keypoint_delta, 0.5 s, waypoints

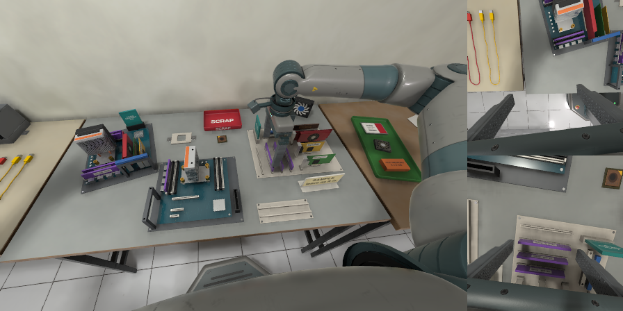R 135 484 415, 0 100 0, -11 0 99, 128. L -556 252 191, 0 100 0, 97 0 23, 128. Base. Head -12 52. Camera 559, 0 79 62, 100 0 0

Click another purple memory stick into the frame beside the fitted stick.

R502536498499502502500500502 L500500500 B500500500
